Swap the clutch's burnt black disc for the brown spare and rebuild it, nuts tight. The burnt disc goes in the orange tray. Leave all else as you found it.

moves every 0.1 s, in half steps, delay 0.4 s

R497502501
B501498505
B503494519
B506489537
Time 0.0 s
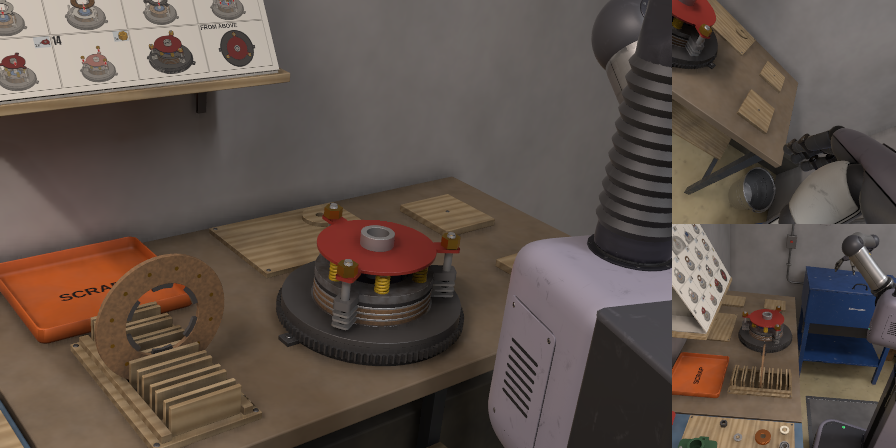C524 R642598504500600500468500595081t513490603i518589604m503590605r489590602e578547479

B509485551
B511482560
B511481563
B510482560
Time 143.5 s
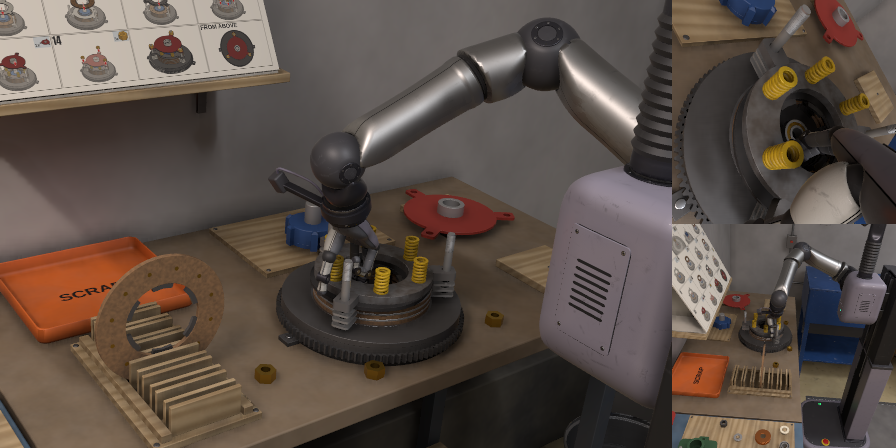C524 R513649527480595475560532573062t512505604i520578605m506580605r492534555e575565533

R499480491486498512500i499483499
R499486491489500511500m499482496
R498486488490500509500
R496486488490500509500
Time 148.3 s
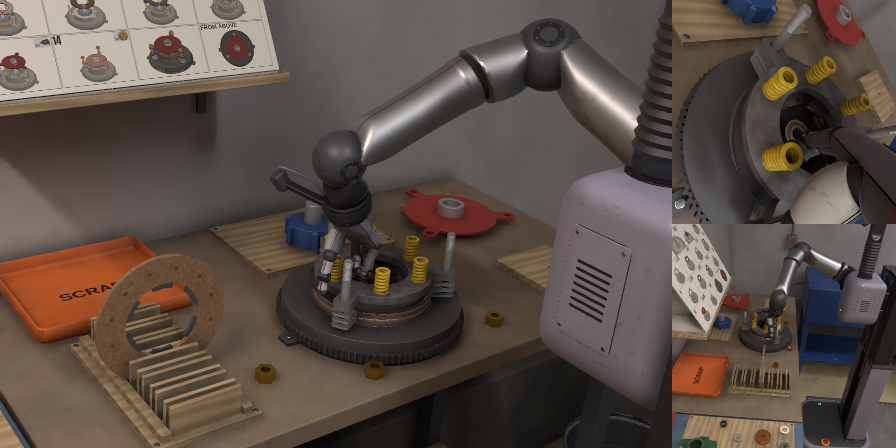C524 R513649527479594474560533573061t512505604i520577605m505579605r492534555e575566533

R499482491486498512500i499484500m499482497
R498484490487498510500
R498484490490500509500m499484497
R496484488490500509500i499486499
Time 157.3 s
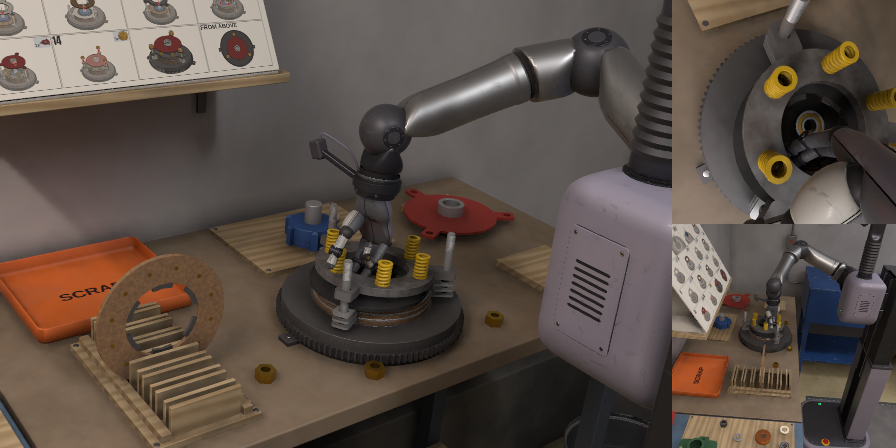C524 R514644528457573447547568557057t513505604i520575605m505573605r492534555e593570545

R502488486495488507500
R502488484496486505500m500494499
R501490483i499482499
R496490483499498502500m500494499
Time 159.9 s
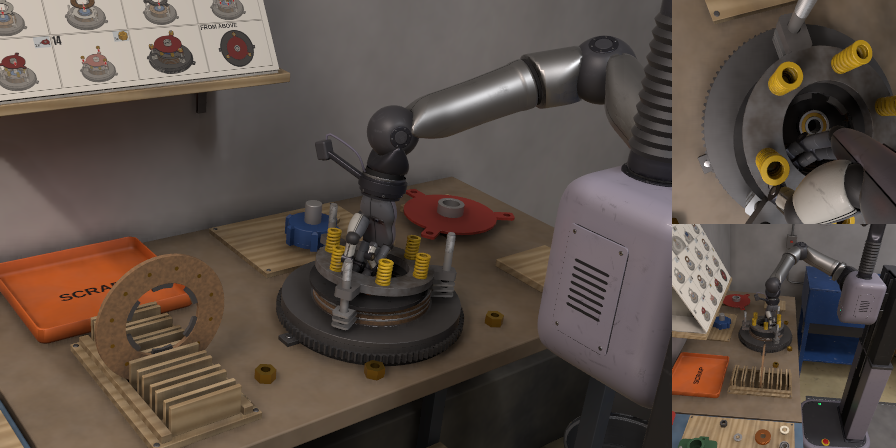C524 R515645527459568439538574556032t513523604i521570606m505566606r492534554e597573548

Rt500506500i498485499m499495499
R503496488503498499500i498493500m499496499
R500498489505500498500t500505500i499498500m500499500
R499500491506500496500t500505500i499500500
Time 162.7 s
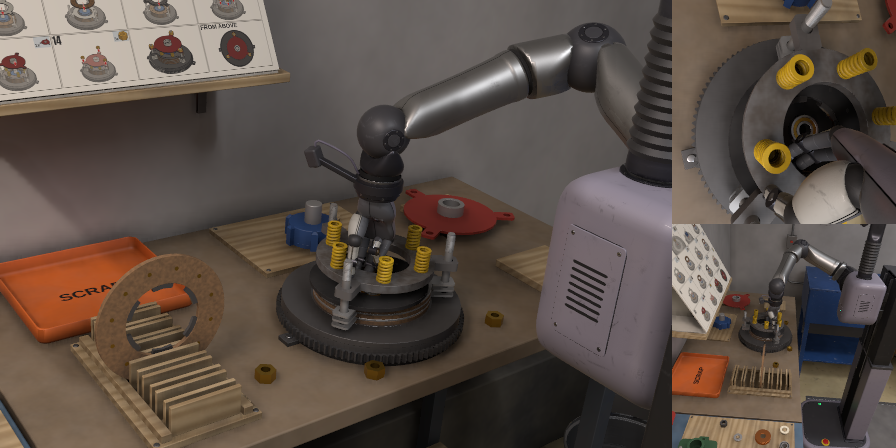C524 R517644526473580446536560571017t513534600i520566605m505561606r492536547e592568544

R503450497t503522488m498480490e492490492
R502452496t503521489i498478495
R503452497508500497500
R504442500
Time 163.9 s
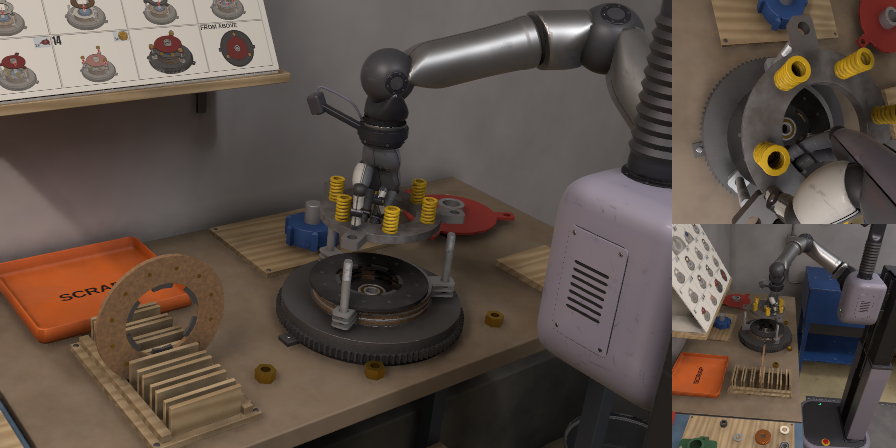C524 R517626526474579445537561570017t513534600i519566605m505561606r492536547e595561542

Rt505524486i498477494
R503494497t505523487m500479490
hold
hold
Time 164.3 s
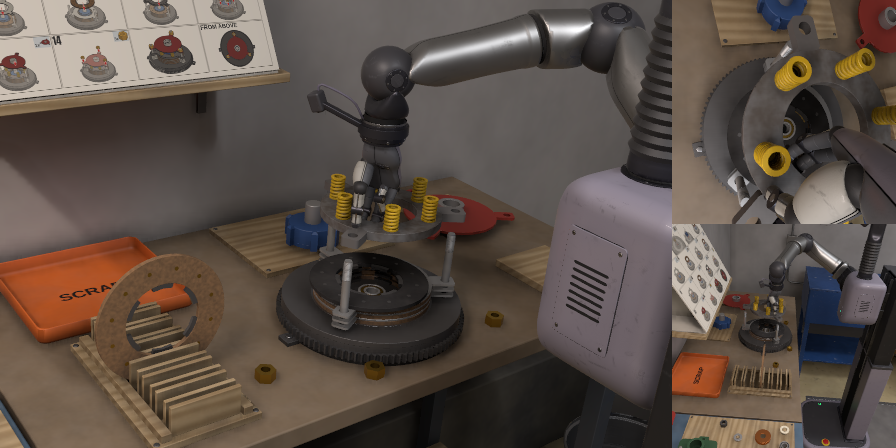C524 R517626526474579445537561570017t512534600i520566605m504561606r492536547e596561542

Rt505522488i498478495m500480491
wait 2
R518494508508506497500e498508504
R537494522508510497500
R555496536508516497500
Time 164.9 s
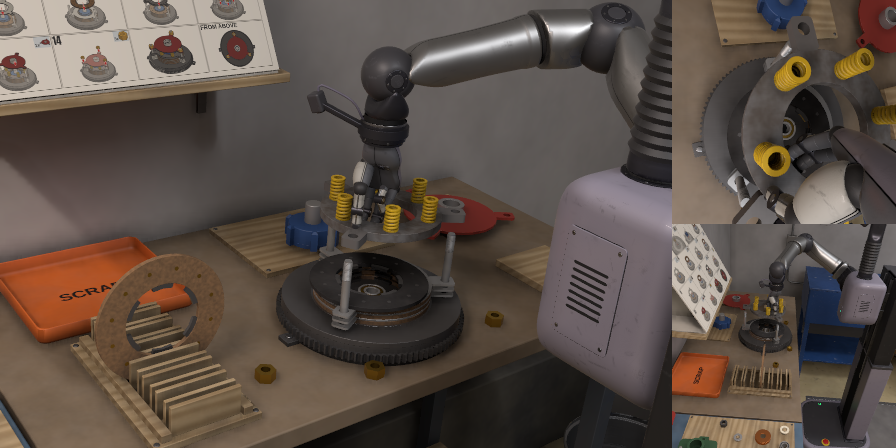C524 R517626526474579445537561570017t512534600i519566605m504561606r492536547e596561542

R565496542508520497500
R568496545510522496500
R568498545511522494500t506523487i499477494m500479490e547506511
R568498545511522494500e548510509
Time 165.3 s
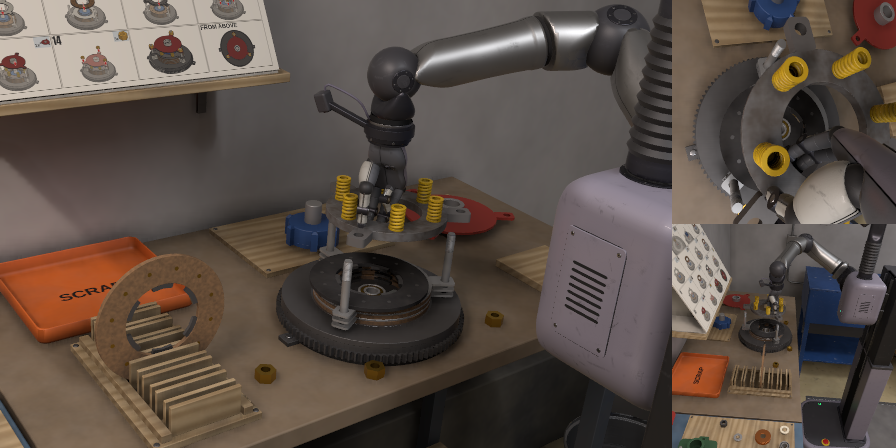C524 R521626529471579446540561568017t512534600i519566605m504561606r492536547e601562544

R568498545509522495500e549512507
R570496546509522495500e549508503
R570496544507522494500e545508501
R569496544507522494500e546508499
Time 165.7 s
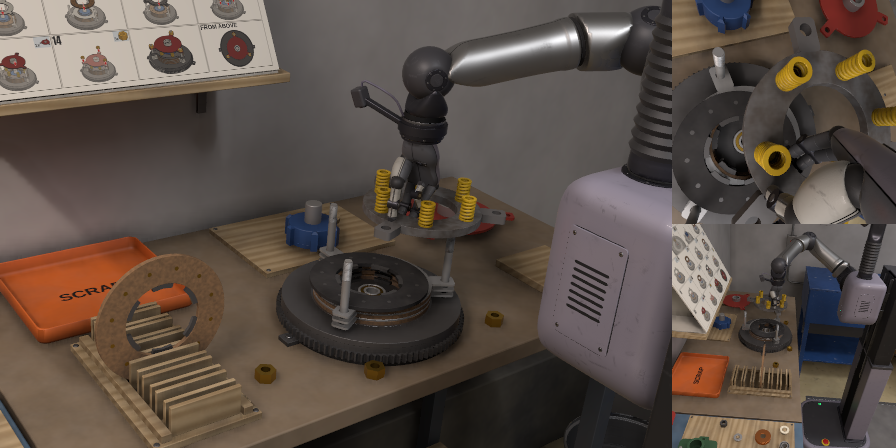C524 R533627538464580452549560563017t512534600i519566605m504561606r492536547e613562546

R569496544507522494500
R568496545507522494500
R568498545508522492500
R566504545507522494500
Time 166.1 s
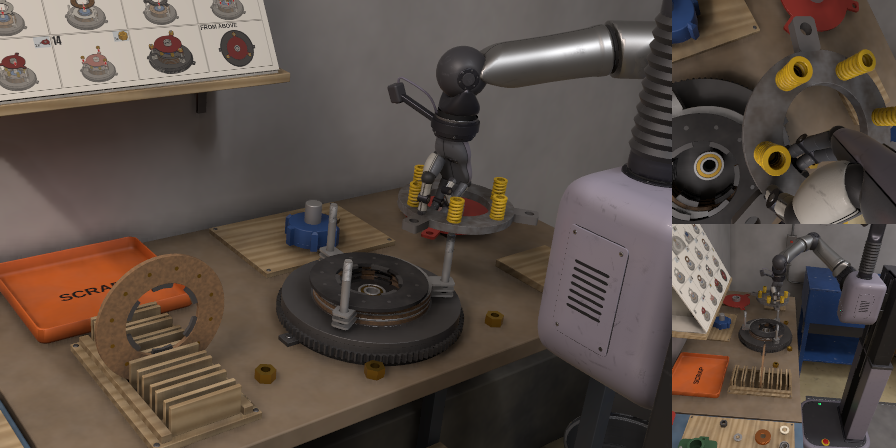C524 R544628547457580457557560556017t513534600i519566605m505561606r492536547e625565546

R561510540506522496500
R553526535505522498500
R540542529503520499500
R527556520501518498500e497530512
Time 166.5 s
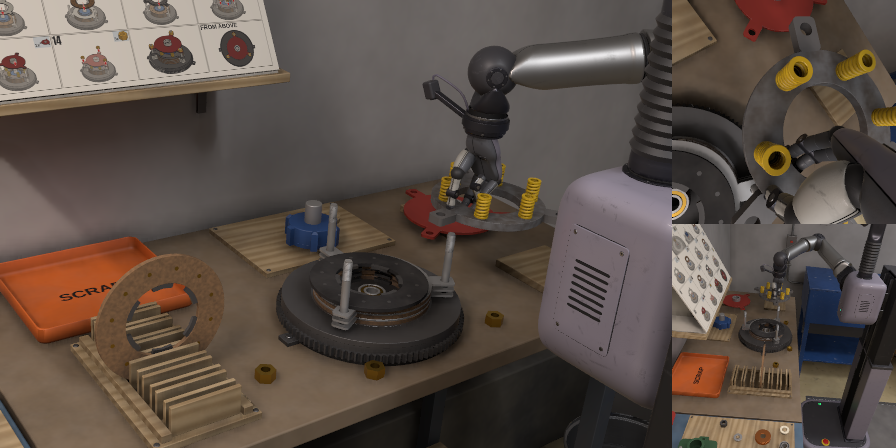C524 R555629556452580463564561547017t513534600i519566605m505561606r492536547e637568545

R514564512500516500500e488530514
R506566507499516502500e480526516
R502564505499514502500e476520516
R504556502500510500500e470512516
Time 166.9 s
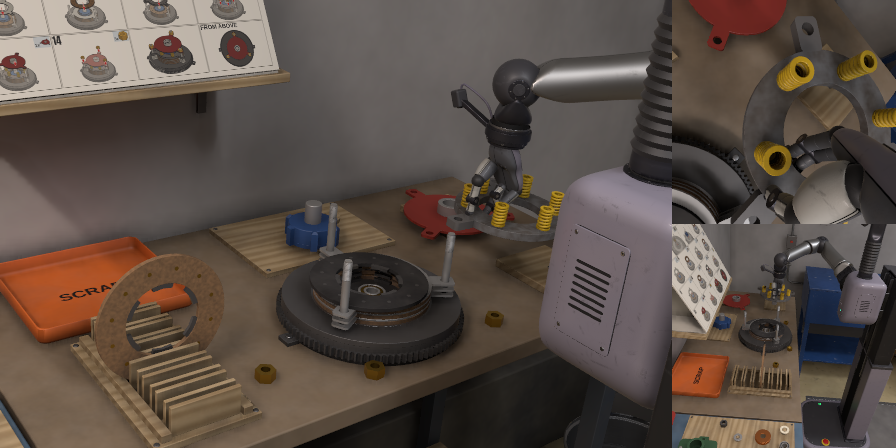C524 R562636562445577469567564538017t513534600i519566605m505561606r492536547e644573544

R504546500503506499500
R503536497504504495500
R503528497
R504516495
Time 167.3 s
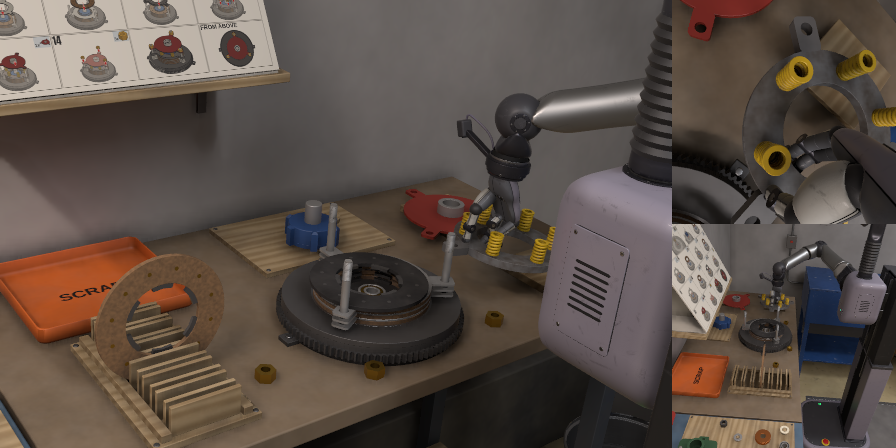C524 R562649564438573471567568531017t513534600i519566605m505561606r492536547e644579545

hold
R504496495
hold
hold
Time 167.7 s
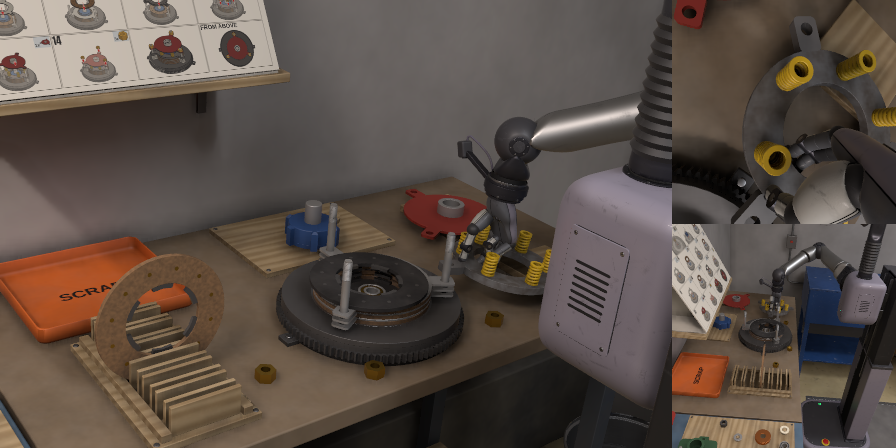C524 R562656564437572472566569529017t513534600i519566605m505561606r492536547e643581546

R504496495502498490500
R504500495
R505504493500496489500
R501512492499496491500t503518491i499482496m500484493
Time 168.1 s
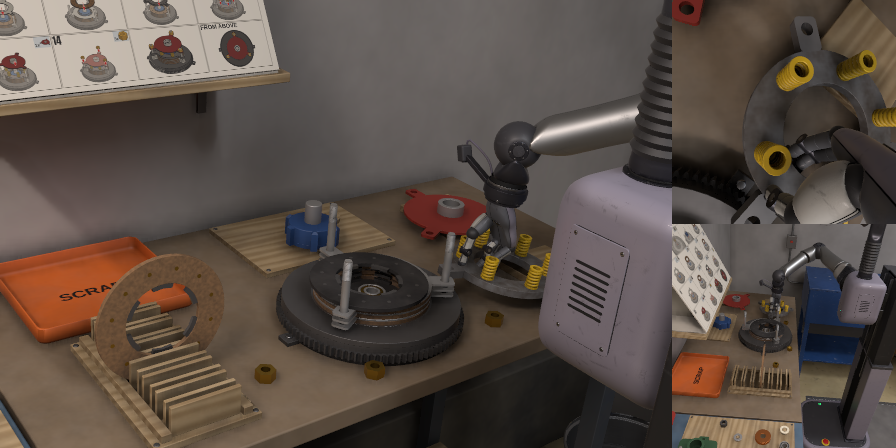C524 R562656564437572472566569529017t513534600i519566605m505561606r492536547e643581546

Rt501506497i500494499m500494498
R502502494t500499500i500501500m500501500
Rt500498500i500502500m500502500
Rt500496501i500502500m500502500
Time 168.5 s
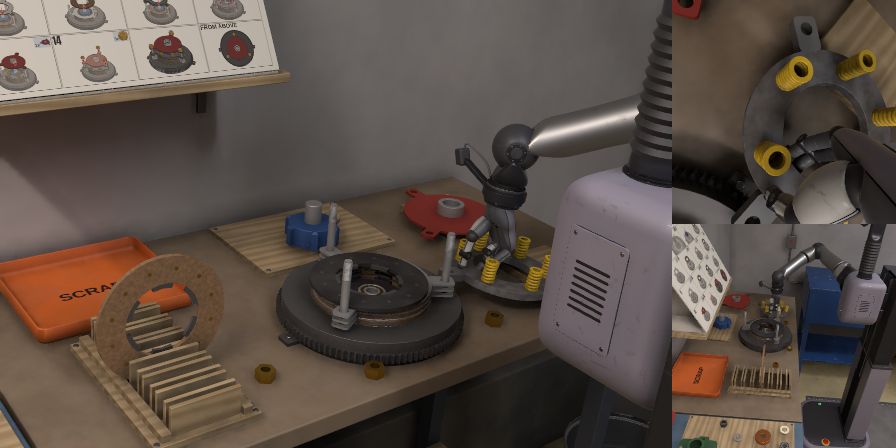C524 R562658563438572469566569529017t513534600i519566605m505561606r492536547e642581546

Rt500495501i500503500m499503499
Rt499484504i500505500m500504499r500499504
Rt500485504i500503500m500503499r500498505
Rt500488503i500499500m501501499r500498506
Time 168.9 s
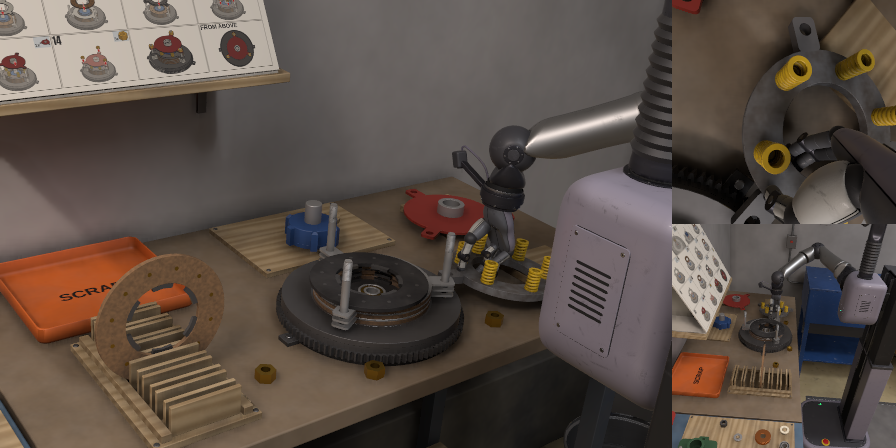C524 R562659563440574470567567530022t513532600i520569605m505564607r492536547e641580547

Rt500493501i500496500m500499500r500499504
Ri500494500m500498500r500500503
Ri500494500r500500502
hold
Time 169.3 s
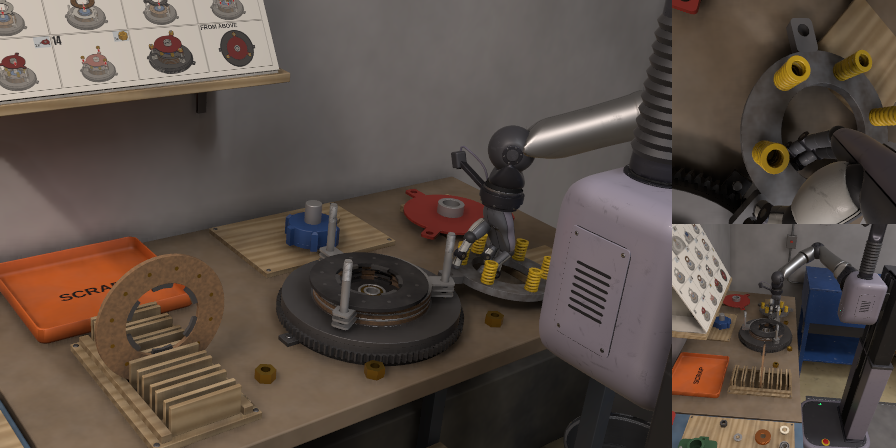C524 R562659563441575470568566530041t512517604i520573605m505568605r492534552e640580547

hold
Ri500497500
hold
R498496495
Ri500497500
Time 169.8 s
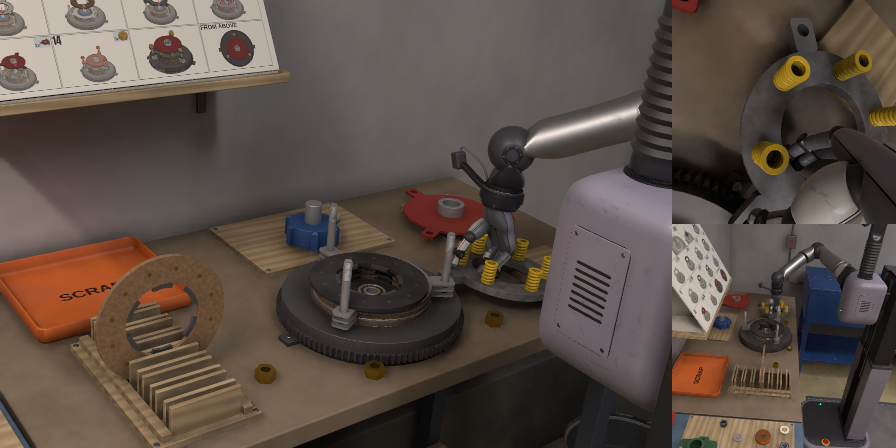C524 R562659563441575470568566530040t512514604i520567606m505566605r492534555e640580547

hold
R500498496500500500500i500496500
Ri500495499
hold
Ri500494499m501499500
R500502496504500502500
R502504496506500502500i500494500
R509504499504500506500i500494500
R516502502501500509500i500494500
R521498507500500504500m499500500
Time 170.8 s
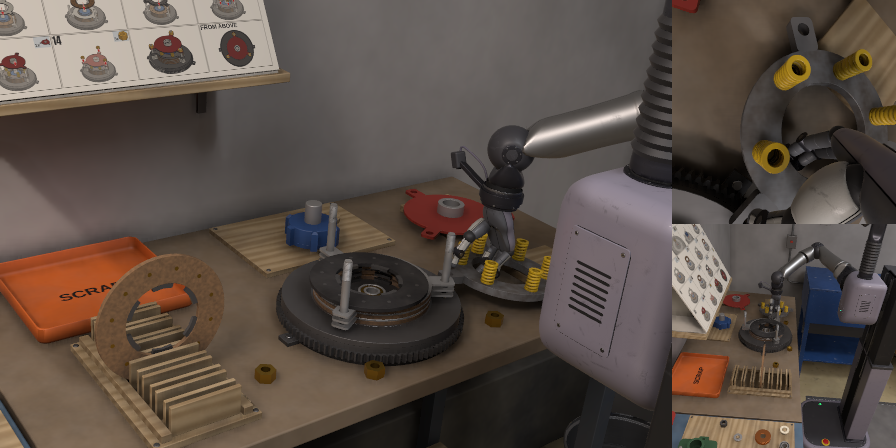C524 R562659563440574470568567530041t512514604i520567605m506566605r492534555e640580547

R523494507502500496500
R523476503505500489500i499498500
R518456499507500483500i499499500
R512430496508500480500i500502500e482472501
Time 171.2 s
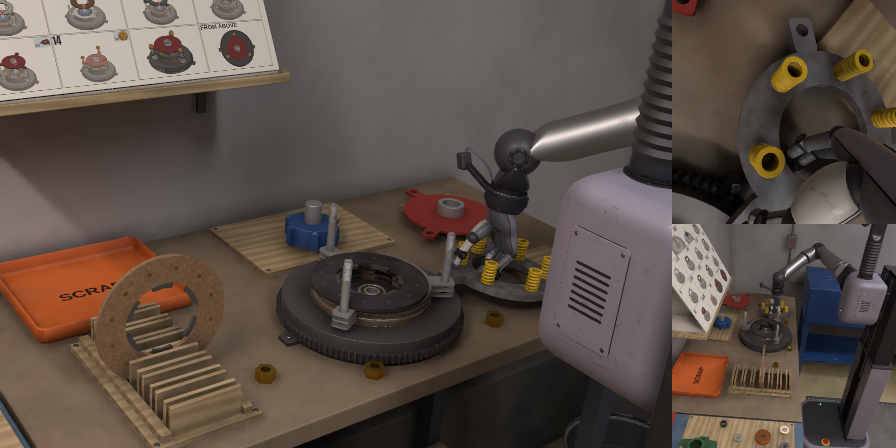C524 R564659564438572471565569531038t512514604i520563605m505565605r492534555e644582546

R510412498513498475500t500496500i500507500m500503500e473460502
R507410499514488476500t500488500i500515500m500512500e473462502
R505418498516478476500t500482500i500519500m500518500e469460502
R505436498515468480500
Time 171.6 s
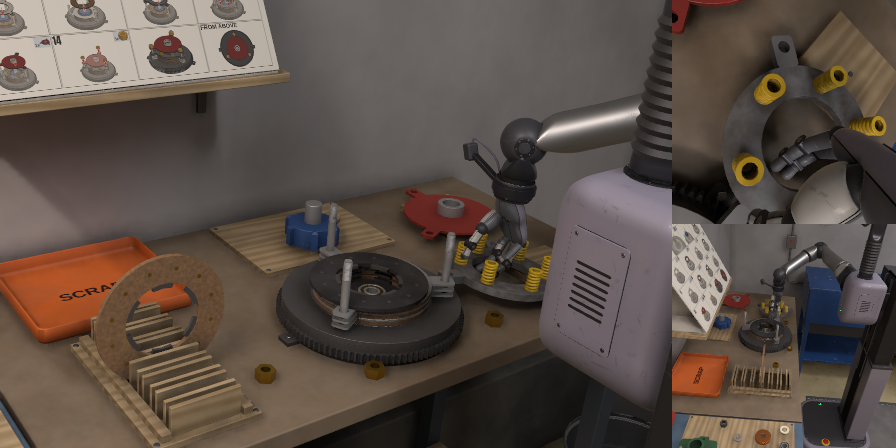C524 R567652565444578473571562533038t512514604i520562605m505565605r492534555e645579545

R503448497516462483500
R503458497515460485500i500502500
R503462497514458486500
R501462498512458486500
